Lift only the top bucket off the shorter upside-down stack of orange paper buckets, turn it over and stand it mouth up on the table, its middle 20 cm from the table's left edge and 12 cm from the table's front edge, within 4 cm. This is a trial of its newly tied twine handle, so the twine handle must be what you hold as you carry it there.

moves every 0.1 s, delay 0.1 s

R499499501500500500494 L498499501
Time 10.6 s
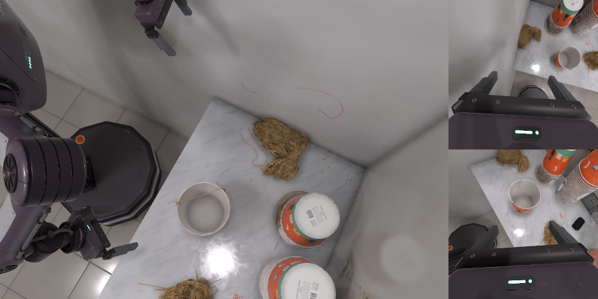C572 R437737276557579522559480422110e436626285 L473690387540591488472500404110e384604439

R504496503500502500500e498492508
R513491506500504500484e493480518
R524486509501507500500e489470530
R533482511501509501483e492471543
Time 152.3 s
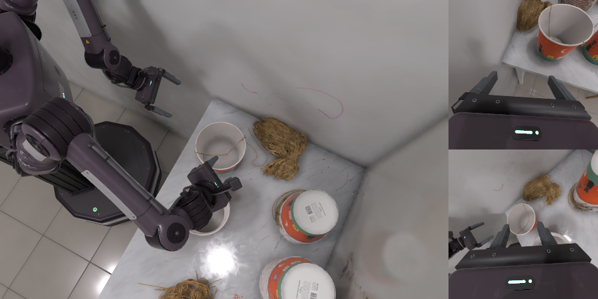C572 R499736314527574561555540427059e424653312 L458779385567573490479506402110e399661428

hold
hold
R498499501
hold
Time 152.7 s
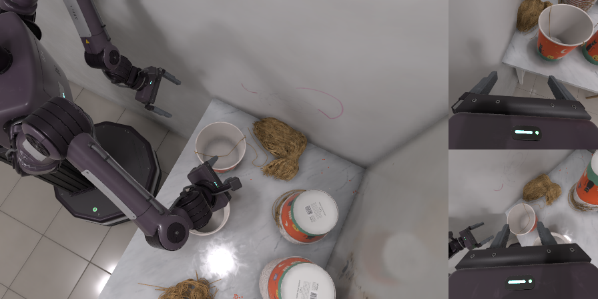C572 R499736314527574561555540427059e424653312 L458779385567573490479506402110e399661428

hold
hold
hold
hold
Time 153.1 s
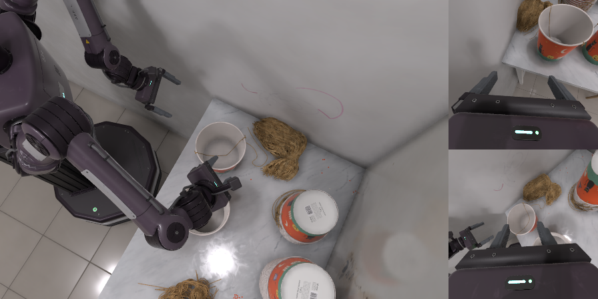C572 R499736314527574561555540427059e424653312 L458779385567573490479506402110e399661428

hold
hold
hold
hold
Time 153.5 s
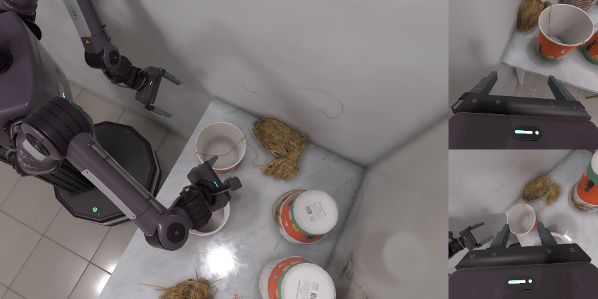C572 R499736314527574561555540427059e424653312 L458779385567573490479506402110e399661428

hold
hold
hold
hold
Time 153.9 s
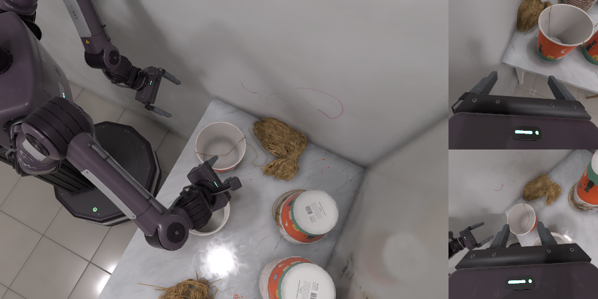C572 R499736314527574561555540427059e424653312 L458779385567573490479506402110e399661428

done
